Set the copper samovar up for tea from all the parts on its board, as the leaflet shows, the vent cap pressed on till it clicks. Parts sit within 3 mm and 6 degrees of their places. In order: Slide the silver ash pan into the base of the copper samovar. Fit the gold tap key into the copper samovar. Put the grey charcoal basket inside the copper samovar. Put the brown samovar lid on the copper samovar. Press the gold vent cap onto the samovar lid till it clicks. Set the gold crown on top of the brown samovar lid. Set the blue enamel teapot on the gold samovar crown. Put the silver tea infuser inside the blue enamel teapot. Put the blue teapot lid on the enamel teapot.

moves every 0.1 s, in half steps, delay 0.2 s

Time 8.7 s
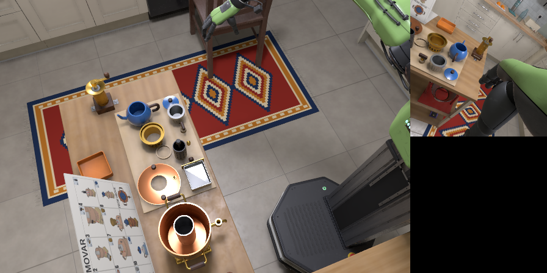C563 R514742476500600500403500477096t515488623i521606624m504606625r487607622e588650458

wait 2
Ri501500500r500489501
Ri502500500m501500500r500458494
Ri502500500m502500500r502437467
Rm502500500r503450448
Rr502479458
Rr501496480
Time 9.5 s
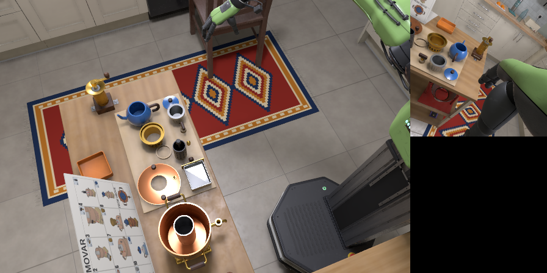C563 R514742476500600500403500477096t515488623i523605624m505606625r488562613e588650458

Rr500499493
Rt500501500i500498501m500499500r500500495
R497496496498502500500t500505501i500496501m500495500r500501496
R494490491492504500500
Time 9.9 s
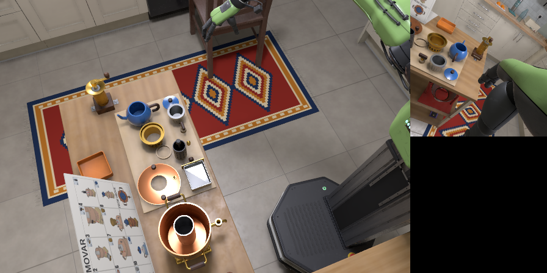C563 R514742476500600500403500477096t515488623i523606624m506606625r490539570e588650458

R491482483486508501500t500506502m500499500
R487474476480510500500t500501500m500499500
R486468470473512499500
R483462467469514500500
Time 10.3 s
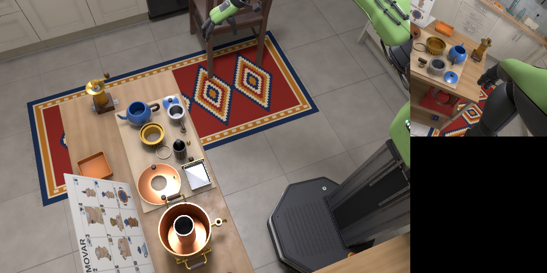C563 R513740474500600495402499480094t515493624i523601625m506602625r490540566e588650458

R483458465467514498500t500499500
R485456464467514498500
R485454464467514496500
R487454464467512496500
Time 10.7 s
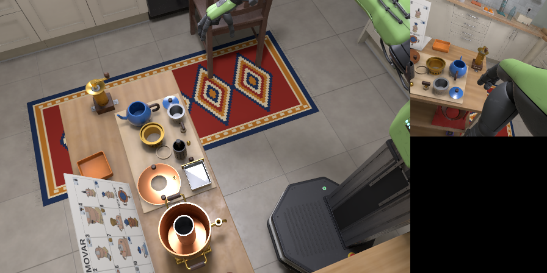C563 R509733467499597474401496490093t515493624i523601625m506602625r490540566e588649458

R487452464466512494500
R489450465466510494500
R490450467468510492500
R492452469470508492500
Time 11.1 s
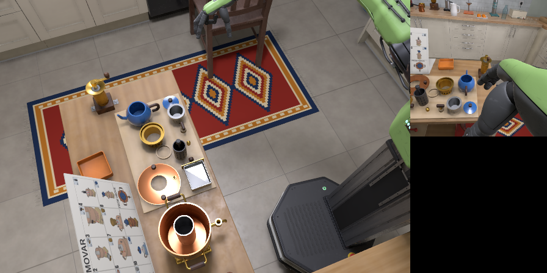C563 R506723459498588452400498500094t515493624i523601625m506602625r490540566e589648458

R495460474477506494500
R497470482483504495500
R498482488489502498500
hold
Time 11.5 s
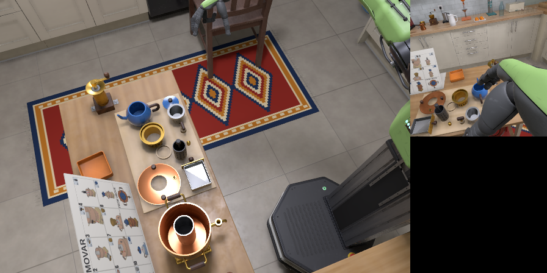C563 R504713452499576435400504506094t515493624i523601625m506602625r490540566e589646458

hold
R502500500
hold
B500500505
B500500518
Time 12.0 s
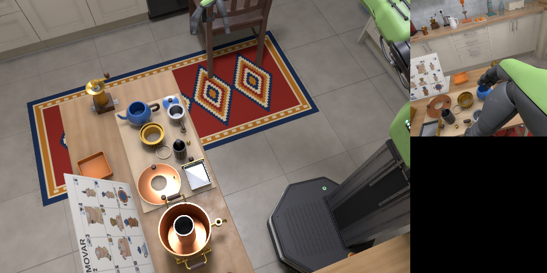C563 R504710450500573431400506507094t515493624i523601625m506602625r490540566e590646458

B500500537
R497500494 B500500553
R495500493 B500500563
B500500568
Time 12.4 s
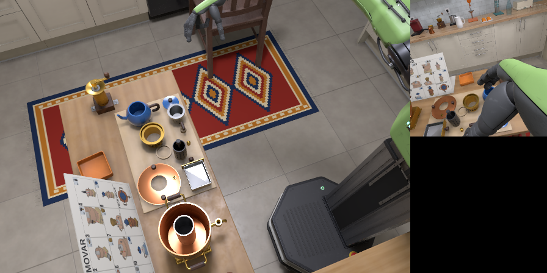C563 R498710441504573431400505500094t515493624i523601625m506602625r490540566e584646455

R500498496 B500500567
B500500562
B500500550
R502500502 B500500534
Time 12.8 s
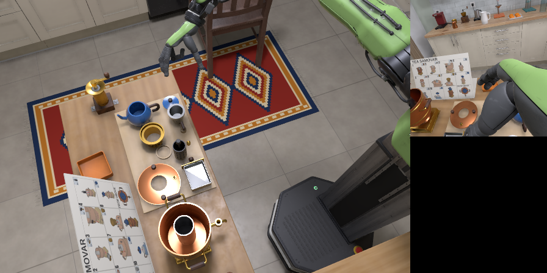C563 R481710408517573434402506480094t515493624i523601625m506602625r490540566e564646440

R501500504 B500500515
R503500509
hold
hold
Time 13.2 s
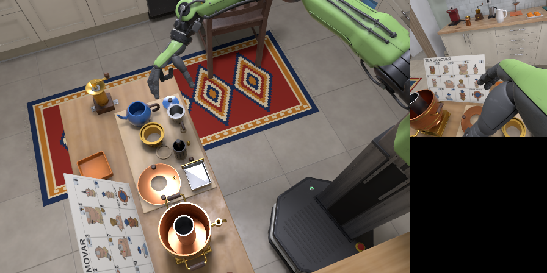C563 R476710394523573436404506472094t515493624i523601625m506602625r490540566e554646430

hold
hold
hold
hold
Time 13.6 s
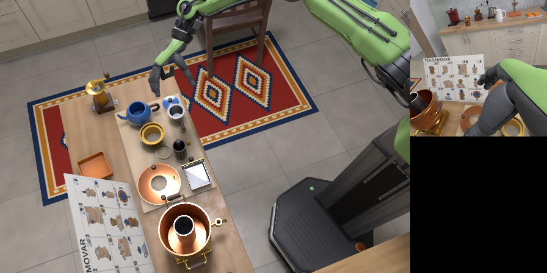C563 R476710395523573435404505472094t515493624i523601625m506602625r490540566e554646431

hold
R500504500
R500512498e500512500
R500520498e500522500
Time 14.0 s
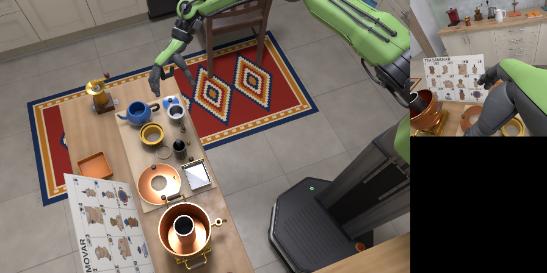C563 R476710395523573435404505473094t515493624i523601625m506602625r490540566e554646431

R500530500e500532500
R498536502e500538500
R500544500e500544500
R500552500e502546500
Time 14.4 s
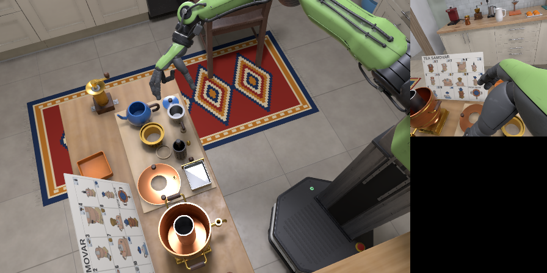C563 R477716395523573435404505473094t515493624i523601625m506602625r490540566e554650431

R500556498e502548502
R500554500e502548502
R498546500e500546500
R498546500e500546500
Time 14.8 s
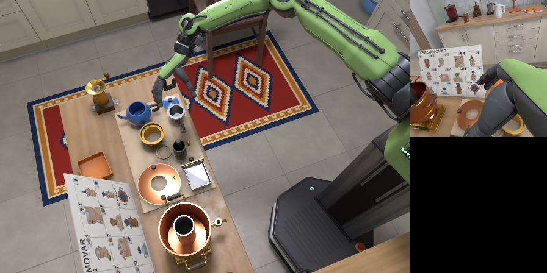C563 R477726395522573435404505473094t515493624i523601625m506602625r490540566e555660431

R498546500e500546500
R498546500e500546500
R498546500e500546500
R498548500e500546500
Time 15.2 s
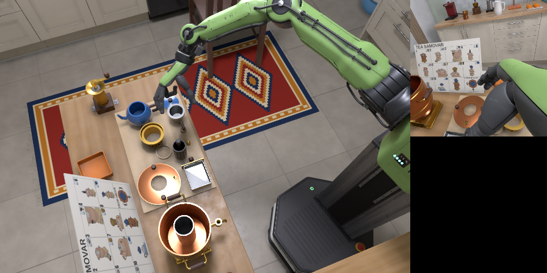C563 R477735395522573435404505473094t515493624i523601625m506602625r490540566e555670431

R500548500e500546500
R500548500e500546500
R498548500e500546500
R498546500e500546500
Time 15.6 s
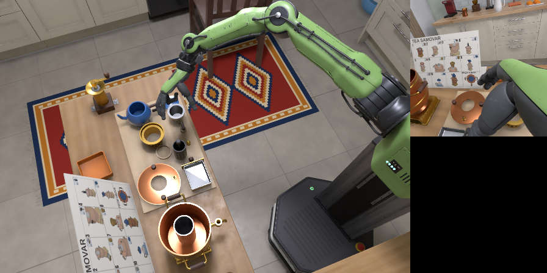C563 R477746395522573435404505473094t515493624i523601625m506602625r490540566e555680431

R498548500e500546500
R498548500e500546500
R500550498e500548500
R500546498e500546500
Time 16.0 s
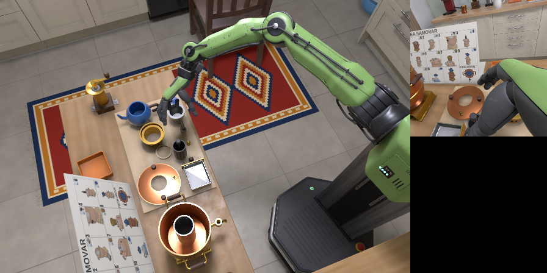C563 R477756395522573435404505473094t515493624i523601625m506602625r490540566e555690431

R498548500e500546500
R498546500e500546500
R498550500e500548500
R498548500e500546500
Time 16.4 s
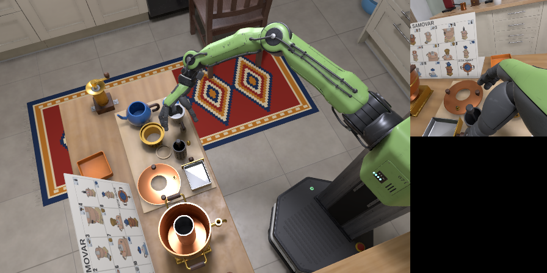C563 R477766395522573435404505473094t515493624i523601625m506602625r490540566e555700431

R500546500e500546500
R500540500e500544500
R498532500e498538498
R498522500e498528498
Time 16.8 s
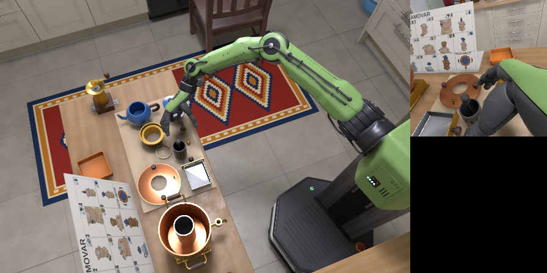C563 R477776395522573435404505473094t515493624i523601625m506602625r490540566e555710431

R500512500e500514500
hold
R502502498
hold
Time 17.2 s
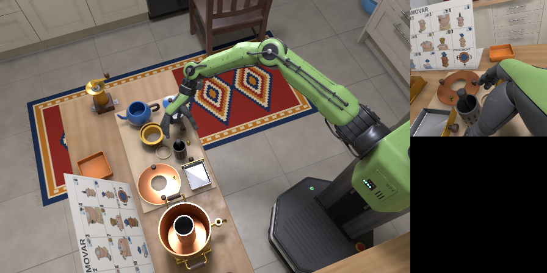C563 R476780395523573435404505473094t515493624i523601625m506602625r490540566e554716431

hold
hold
R502490486500494500500
R505480468500488502500
R508466447501478504500
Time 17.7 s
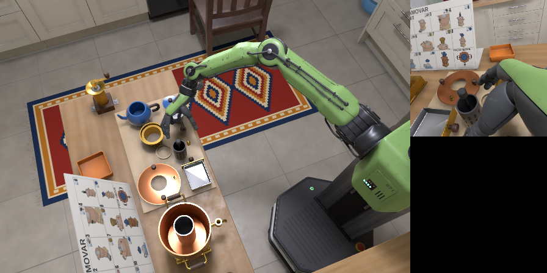C563 R476780395523573435404505473094t515493624i523601625m506602625r490540566e554716431

R515460433503472507500
R519462428507468509500
R523472433508466511500
R525488441512466514500
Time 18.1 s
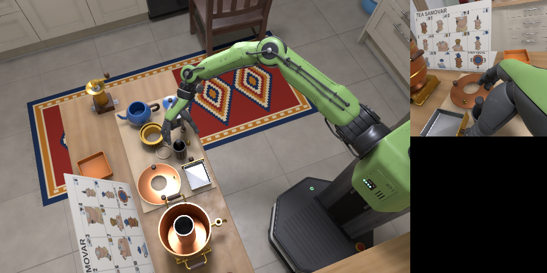C563 R478774385529574440409503460094t515493624i523601625m506602625r490540566e552711428

R524504449512468514500
R523520457514470516500
R521528467515472519500
R518536476517474519500
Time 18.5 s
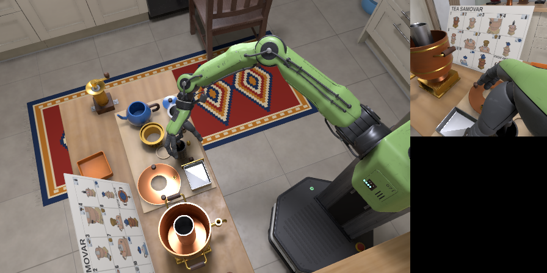C563 R483772373535582454421499439094t515493624i523601625m506602625r490540566e549704423

R513542482517478521500
R508552487515486519500
R504554490514494516500
R503550494509504509500
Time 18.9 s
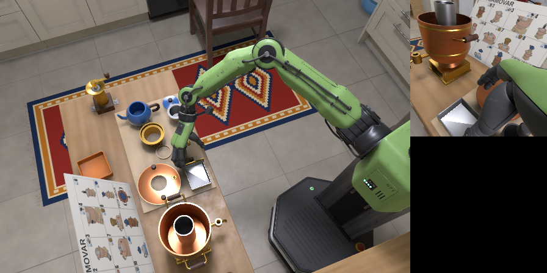C563 R487778369531590469432498426094t515493624i523601625m506601625r490540566e547701419

R505538495505510505500
R503522496502508502500
hold
R500502500
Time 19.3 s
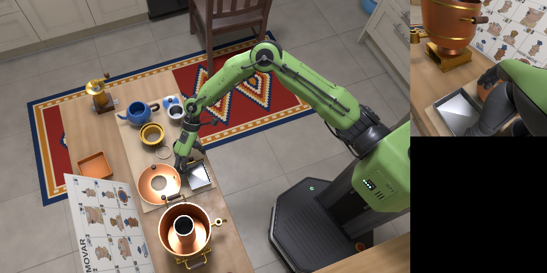C563 R488790367523595477434498425094t515493624i523601625m506601625r490540566e546703418

hold
R500500500500502500500
R502510500500506500500
R502522500502510502500
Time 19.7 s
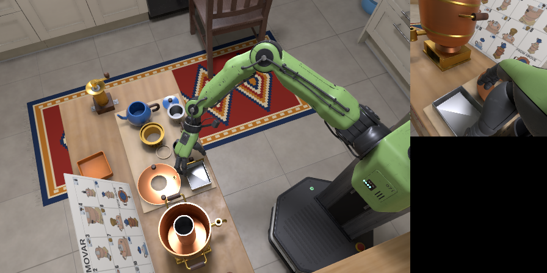C563 R488791367522595477433498426094t515493624i523601625m506601625r490540566e546704418

R500534500504518503500
R500542500505526505500
R502544498505530505500
R505538497507528505500
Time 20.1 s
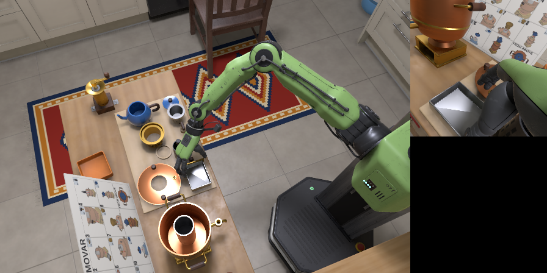C563 R487796367518595476426498433094t515493624i523601625m506601625r490540566e546705419

R503528496508522503500
R503518496506516501500
R500510498
hold
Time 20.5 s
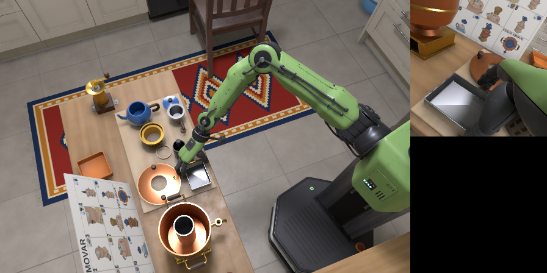C563 R488803367512597478415498447094t515493624i523601625m506601625r490540566e546706419

hold
Rt500504500i501495500m500496500
R500500498t500505500m500495500
Ri500495500m500495500
Rt500504500i500495500m500495500
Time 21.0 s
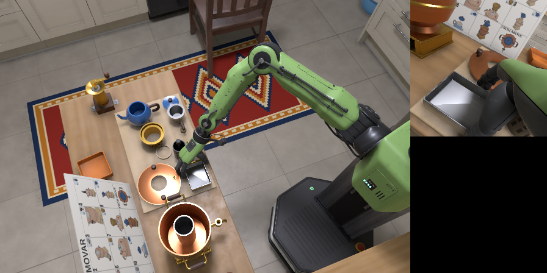C563 R488804367511597479414499450088t515495625i524598626m506599625r490540566e545706418

Rt500505500i500495500m500495500
Rt500501500i500495500m500495500
Ri500501500m500495500
Rm500495500
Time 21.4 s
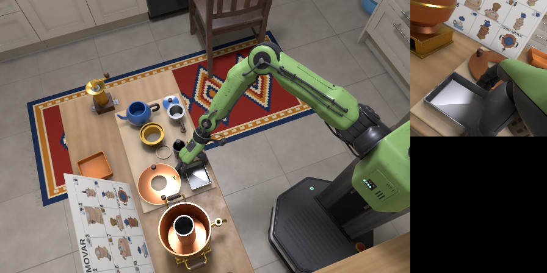C563 R488804366511597479414499450079t515499624i524594625m506593625r490540566e545706418

Ri500499500m501500500
Rt500515501i499491500m500494499r500500499
Rt501529500i499485501m500488499r500500497
Rt502539497i499481500m500482497
Rr500500497
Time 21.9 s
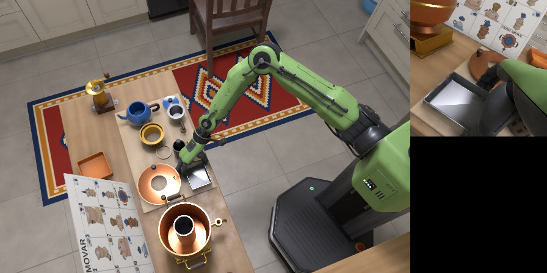C563 R488804366511597479414499450077t515499624i524592625m506590625r490540565e545706418

Ri499480499m500482497r500500497
hold
Rm499482497r500500497
hold
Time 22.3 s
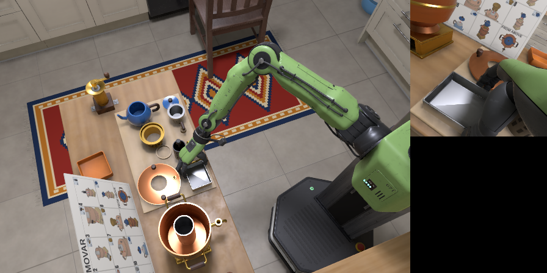C563 R488804366511597479414499450075t515501625i524592625m507590625r490540562e545706418

Ri498481500r500501497
hold
R500494500498494502500
R498488500498488502500i499481500r500501498
R498480500496482499500
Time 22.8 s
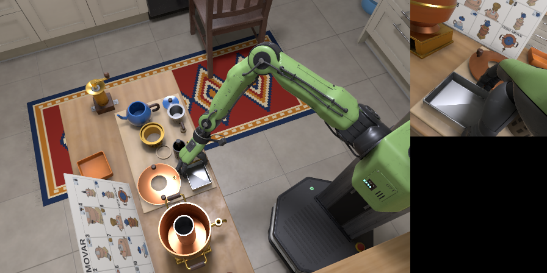C563 R488804366512597479414499450075t515501625i523592625m506589625r490541558e545706418

R498476498496478497500
R498474500498480500500
R500478500498486500500
R502486500498492500500
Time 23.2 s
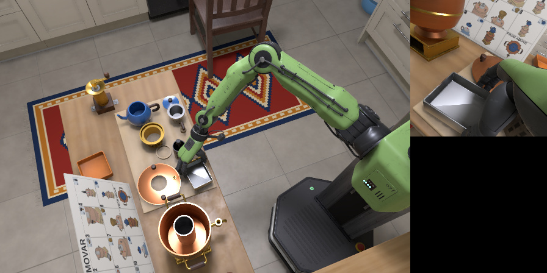C563 R488801366514597478420498440075t515501625i524592625m506589625r490542556e546706419

hold
hold
hold
R509500483
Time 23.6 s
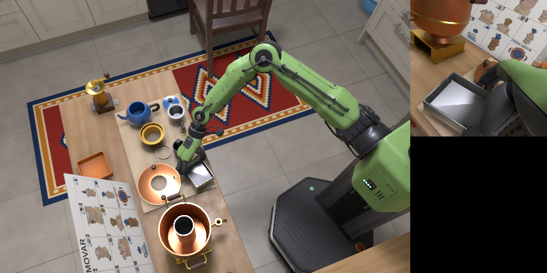C563 R488798366516596478425497434075t515501625i524592625m506589625r490542556e546705419

R522500465
R539498443498500502500
R555496432495500503500
R570498426495502503500
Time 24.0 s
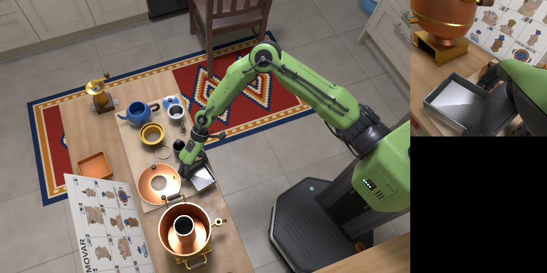C563 R491798362516596478425497434075t515501625i524592625m506589625r490542556e546704418

R582500428497504504500
R589504439500504502500
R588506455500506500500
R571508473
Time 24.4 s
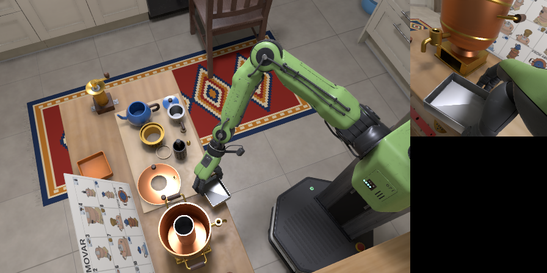C563 R503798349513596476424494436075t515501625i524592625m506589625r490542556e546702418

R551506484500504500500
R526504492
R509500495
hold
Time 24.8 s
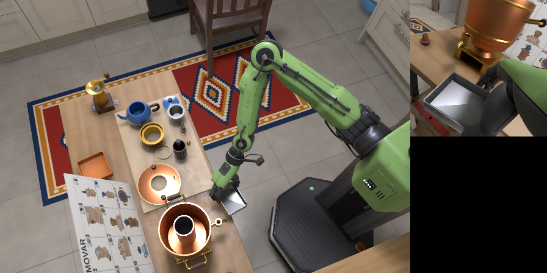C563 R519799341512596476421494439075t515501625i524592625m506589625r490542556e546702418

hold
hold
R500494500
R500486500e500488500
R500476500e500478500
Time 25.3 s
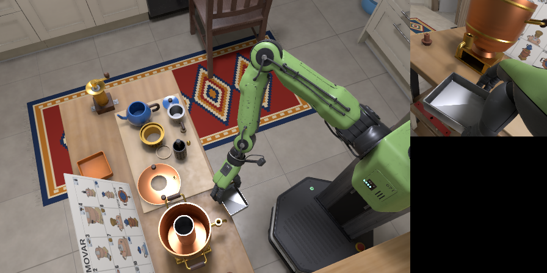C563 R519799341512596476421494439075t515501625i524592625m506589625r490542556e546702418

R500466500e500468500
R500456500e500458500
R502448500e500454500
R502442500e502452500
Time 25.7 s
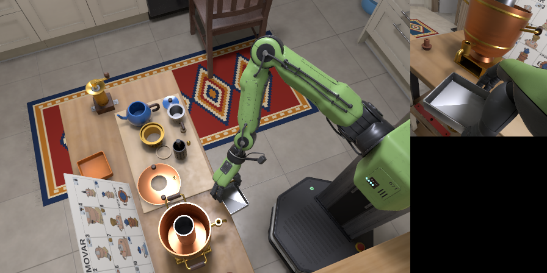C563 R519795341512596476421494439075t515501625i524592625m506589625r490542556e546698418

R502440500e502452500
R502446502e500454500
R501448504e500454500
R501450506e500454500
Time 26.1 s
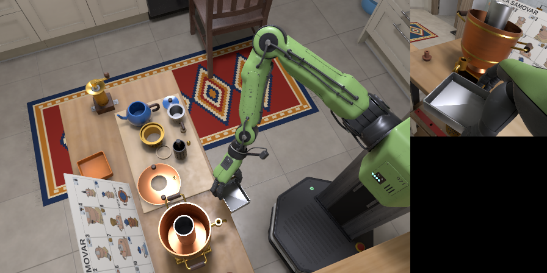C563 R519782340511596475421493439075t515501625i524592625m506589625r490542556e546687418

R501448504e500454500
R503448505e500454500
R503448505e500454500
R501450504e500454500
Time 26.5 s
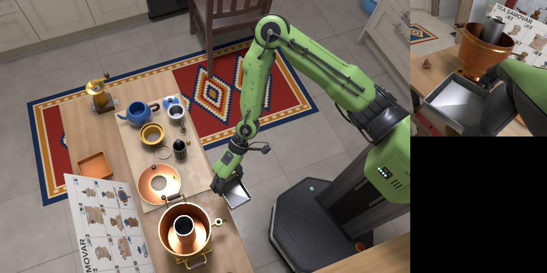C563 R519773341511596475421493439075t515501625i524592625m506589625r490542556e546677418

R501446504e500454500
R501446504e500454500
R501448504e500454500
R503448505e500454500
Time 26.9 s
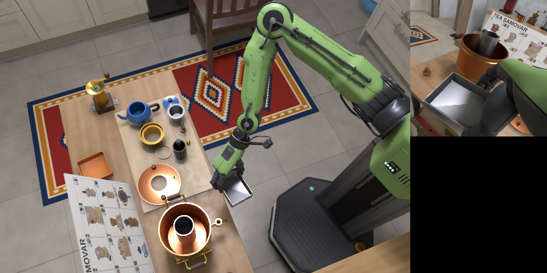C563 R519763340511596475421493439075t515501625i524592625m506589625r490542556e546668418

R503448505e500454500
R501450504e500454500
R501448504e500454500
R501446504e500452500
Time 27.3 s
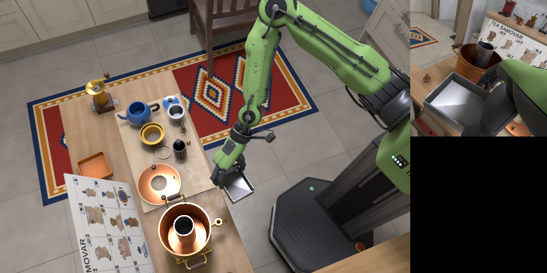C563 R519753341511596475421493439075t515501625i524592625m506589625r490542556e546658418

R501448504e500452500
R501454504e500454500
R503464505e498458500
R502474502e498470500
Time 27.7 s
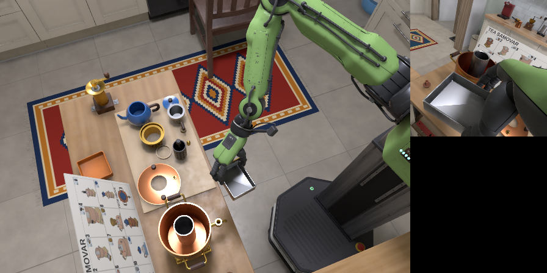C563 R519743341511596475421493439075t515501625i524592625m506589625r490542556e546648418

R500486500e500486498
hold
hold
hold
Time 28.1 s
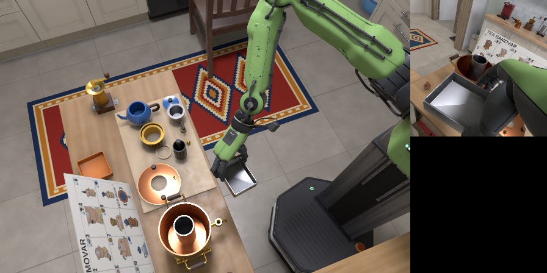C563 R519738341512596476421494439075t515501625i524592625m506589625r490542556e546641418

B500500506
B500500515
B500500528
R501498496 B500500539
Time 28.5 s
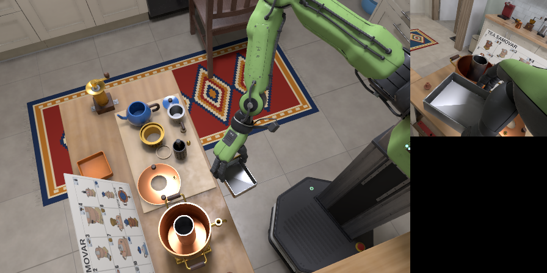C563 R519738340512596476422494438075t515501625i524592625m506589625r490542556e546641417

B500500550
B500500558
R501498498 B500500565
B500500572
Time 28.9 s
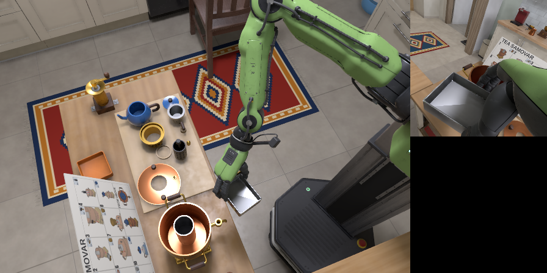C563 R520738324515596477430494429075t515501625i524592625m506589625r490542556e538641406

R501498498 B500500577
B500500580
B500500582
B500500582
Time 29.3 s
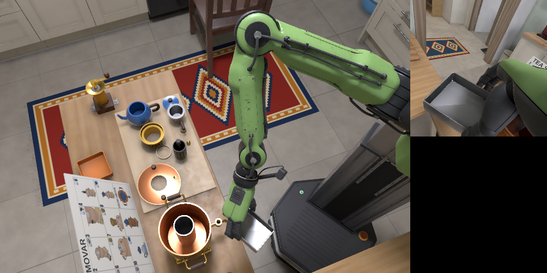C563 R527738297519596481446494416075t515501625i524592625m506589625r490542556e528641382

B500500580
B500500577
B500500572
B500500565
